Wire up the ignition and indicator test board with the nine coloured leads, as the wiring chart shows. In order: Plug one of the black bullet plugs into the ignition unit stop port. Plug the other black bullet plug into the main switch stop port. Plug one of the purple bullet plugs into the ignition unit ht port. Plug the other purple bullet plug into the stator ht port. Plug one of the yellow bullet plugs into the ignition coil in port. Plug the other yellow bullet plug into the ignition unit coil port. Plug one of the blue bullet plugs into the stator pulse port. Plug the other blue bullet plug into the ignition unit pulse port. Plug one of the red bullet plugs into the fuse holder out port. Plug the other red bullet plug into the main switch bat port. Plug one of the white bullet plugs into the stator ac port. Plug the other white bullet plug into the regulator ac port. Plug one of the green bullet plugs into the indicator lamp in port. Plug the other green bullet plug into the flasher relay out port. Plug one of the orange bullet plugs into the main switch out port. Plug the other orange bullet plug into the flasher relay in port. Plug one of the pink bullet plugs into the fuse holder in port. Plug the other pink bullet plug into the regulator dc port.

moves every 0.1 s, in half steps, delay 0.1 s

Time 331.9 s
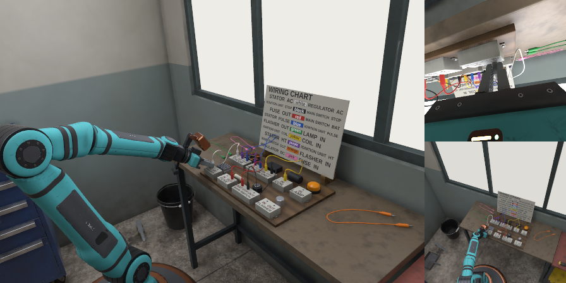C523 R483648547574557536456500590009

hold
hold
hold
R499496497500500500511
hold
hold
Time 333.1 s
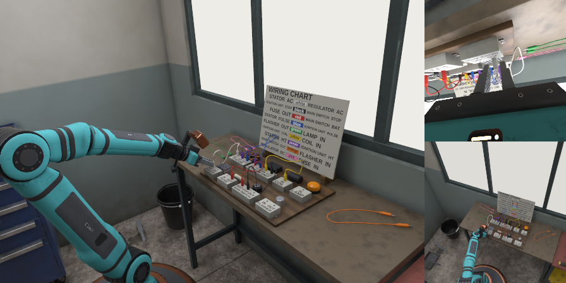C523 R480642546573558536456500590020

R505412521488476523500
R515438532482470529506
R519458540481464530500
R521468543479462531500
R520472545477462530500
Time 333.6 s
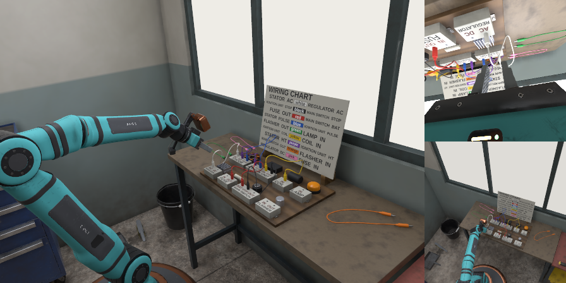C523 R482628550558571540442501582026

R521478546476462529500
R521484543474462528500
R522490541473462527500
R521496541470462527500
R522498542469462525500
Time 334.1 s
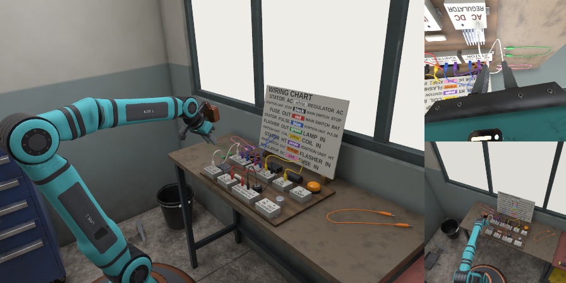C523 R485625557536585538426501567026

R522500542468462524500
R521500542467462522500
R521502542466462521500
R520502542465462519500
R520506542464464517500
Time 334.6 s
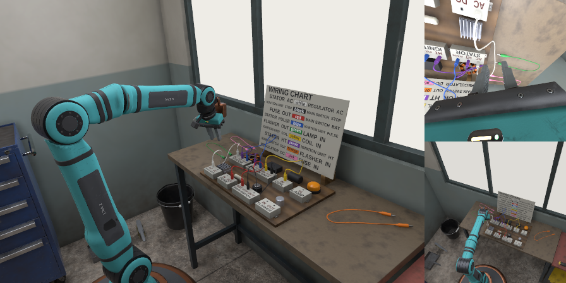C523 R490625566512596524411500545026

R520508542463464515500
R519512542462464513500
R521514541462464512500
R521516542461464510500
R521518542462462506500
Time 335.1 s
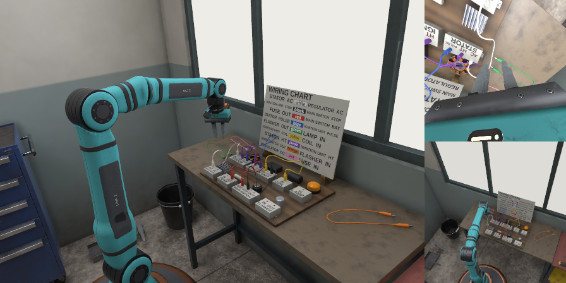C523 R493627573501600503403500525026

R519518543462462504500
R519518542460462502500
R519518542460464502500
R520518543460464500500
R520518542460464498500
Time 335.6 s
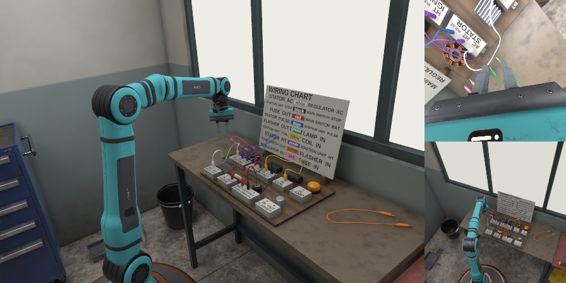C523 R498631581500598478400500501026

R520520541460464494500
R518522542460464493500
R519530541463464491500
R518546538465466492500
R514558530471472491500
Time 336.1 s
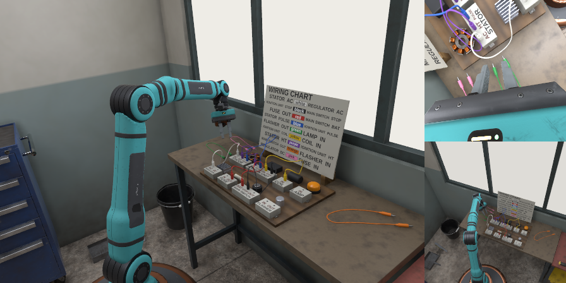C523 R502635589510589455403500477026

R507566519
R503556509
R500536500
hold
hold
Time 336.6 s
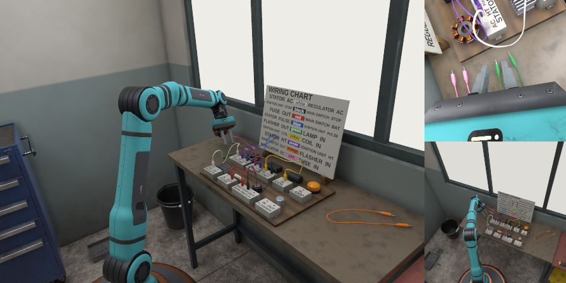C523 R504646593519582446406500466026

hold
hold
hold
R500522500
R501544498
R501560498498502499500
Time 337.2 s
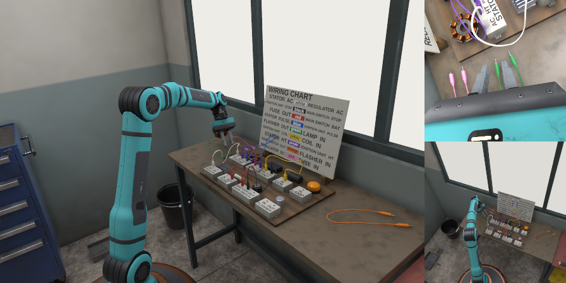C523 R503647593520582446406500466026

R501558498
R499546497
R499532497500500500500
hold
hold
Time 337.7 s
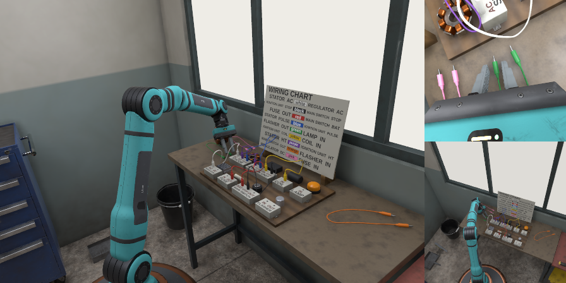C523 R504657593519582445406500467026

hold
R498500499500500500474
hold
R498498499
hold
